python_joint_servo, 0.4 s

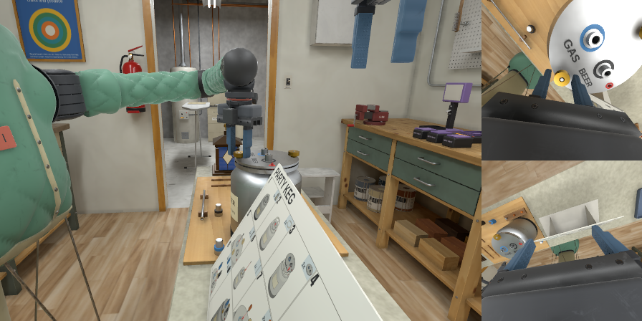R joints 118 36 -97 96 -67 97 -120, 766 -121 1223, 0 0 -100, 0 -100 0, 110. L joints 95 54 -86 130 97 -94 -52, 580 188 1017, 0 0 -100, 78 -62 0, 40. Torso joints 604. Base. Camera 598 -499 1189, -2 96 -27, 100 2 1
right.servo_j([2.057, 0.633, -1.696, 1.681, -1.171, 1.690, -2.094])
right.gripper.move(0.110)
left.servo_j([1.666, 0.950, -1.503, 2.272, 1.696, -1.645, -0.912])
left.gripper.move(0.040)
torso.move(0.604)
base.move(0.000, 0.000, 0.000)

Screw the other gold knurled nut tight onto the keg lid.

left.servo_j([1.666, 0.949, -1.502, 2.271, 1.698, -1.645, -0.912])
left.gripper.move(0.000)
